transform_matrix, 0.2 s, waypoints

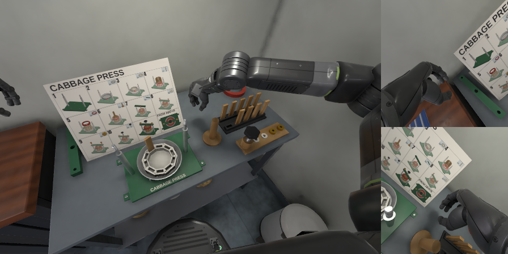R 509 -112 166, 3 2 -100, 89 45 3, 17, tips 15 31 124, 24 63 125, 6 63 125, -10 40 66, -22 39 60. L 491 448 257, 0 0 -100, -100 -7 0, 29, tips 15 -25 124, 23 -69 125, 6 -69 125, -10 -40 66, -21 -39 60. Base. Head -9 49. Camera 90 -11 574, 61 -11 -78, -16 -99 1
right matrix: -0.449 0.893 0.025 0.509 0.893 0.449 0.016 -0.112 0.003 0.030 -1.000 0.166; gripper: 0.017; thumb: 0.015 0.031 0.124; index: 0.024 0.063 0.125; middle: 0.006 0.063 0.125; ring: -0.010 0.040 0.066; little: -0.022 0.039 0.060
left matrix: 0.072 -0.997 0.000 0.491 -0.997 -0.072 0.001 0.448 -0.001 0.000 -1.000 0.257; gripper: 0.029; thumb: 0.015 -0.025 0.124; index: 0.023 -0.069 0.125; middle: 0.006 -0.069 0.125; ring: -0.010 -0.040 0.066; little: -0.021 -0.039 0.060
base: 0.000 0.000 0.000
head: -0.159 0.855

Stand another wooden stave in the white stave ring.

right matrix: -0.402 0.916 0.015 0.516 0.916 0.402 0.007 -0.179 0.000 0.016 -1.000 0.165; middle: 0.006 0.062 0.125; little: -0.021 0.039 0.060
left matrix: 0.072 -0.997 -0.001 0.491 -0.997 -0.072 0.002 0.448 -0.002 0.001 -1.000 0.256
